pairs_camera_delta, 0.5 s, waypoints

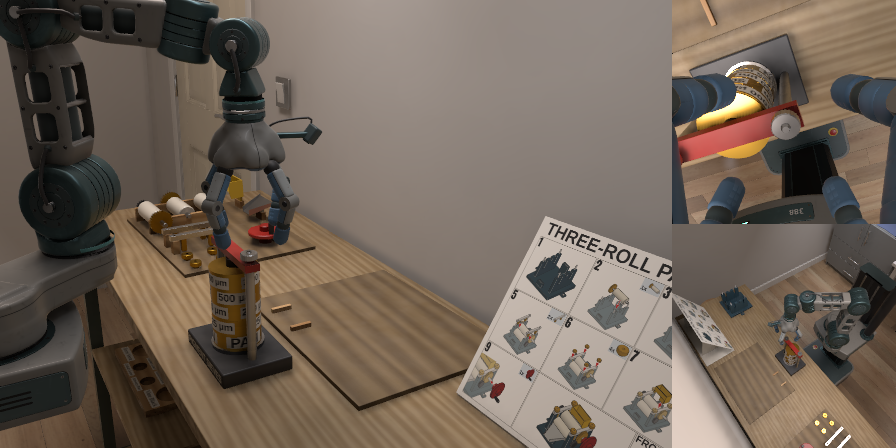R -127 3 942, 1 94 33, -55 28 -78, 94, tips 0 -56 157, 56 0 158, 0 57 158, -57 0 157. Base. Camera 562, 1 -94 -33

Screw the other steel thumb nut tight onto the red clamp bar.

position x=+77 y=-53 z=+48 rotation rx=+2.0 ry=-1.7 rz=-18.8 grip=+17 thumb thumb_x=+0 thumb_y=-8 thumb_z=+0 index index_x=+10 index_y=+0 index_z=+0 middle middle_x=+0 middle_y=+9 middle_z=+0 ring ring_x=-7 ring_y=+0 ring_z=+0 | base forward=+0 left=+0 turn_left=+0.0
